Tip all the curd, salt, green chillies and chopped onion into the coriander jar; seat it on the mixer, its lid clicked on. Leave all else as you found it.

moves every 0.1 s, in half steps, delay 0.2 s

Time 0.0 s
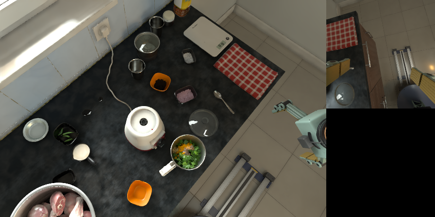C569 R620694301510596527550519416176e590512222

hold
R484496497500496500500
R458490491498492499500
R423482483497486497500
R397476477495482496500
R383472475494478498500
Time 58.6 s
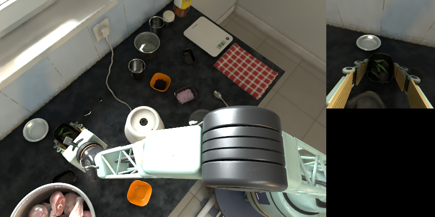C569 R404733303438566542556500583079e531586262

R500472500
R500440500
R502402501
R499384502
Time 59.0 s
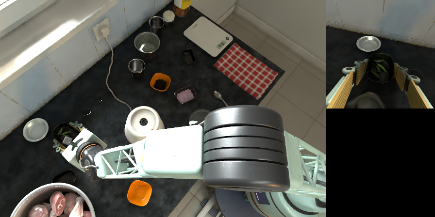C569 R404730303437565543556500583079e532585262

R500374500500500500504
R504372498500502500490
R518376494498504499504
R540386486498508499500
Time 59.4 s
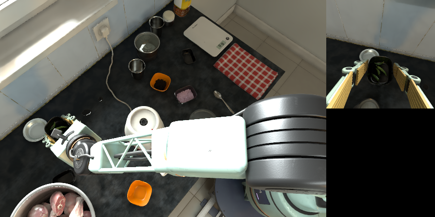C569 R404706303438566542556500583080e543573262

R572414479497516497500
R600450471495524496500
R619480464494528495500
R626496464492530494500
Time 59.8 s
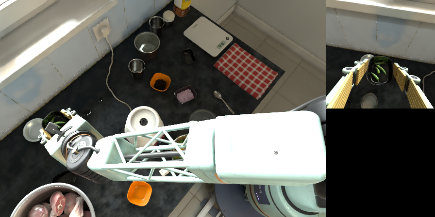C569 R415685300441567545562502578079e559561259

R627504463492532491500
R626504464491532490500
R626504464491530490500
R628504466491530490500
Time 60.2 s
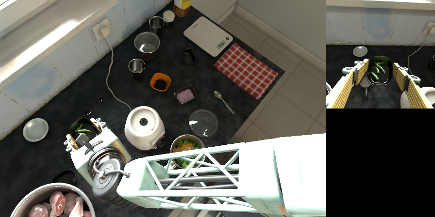C569 R440683292451571552576505565079e573552252

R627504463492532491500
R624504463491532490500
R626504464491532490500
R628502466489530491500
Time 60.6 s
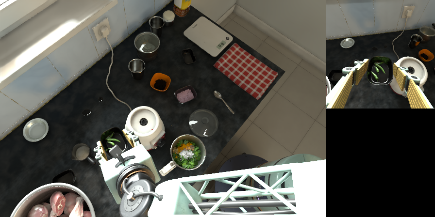C569 R467683285465575556588506548079e586545248

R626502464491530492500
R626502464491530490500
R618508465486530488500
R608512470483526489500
